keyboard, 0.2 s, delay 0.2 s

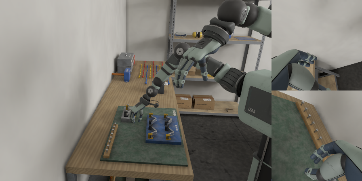R 15 667 1159, 0 100 0, -95 0 -31, 20, tips 13 23 105, 20 56 106, 6 55 106, -8 33 55. L 156 198 570, 0 100 0, 90 0 43, 81, tips 13 10 103, 18 -89 104, 3 -89 105, -11 -90 102. Base. Camera 1613, 1 38 93, 100 -2 0

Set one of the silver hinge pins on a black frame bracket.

R> a43 f3 w9 e2
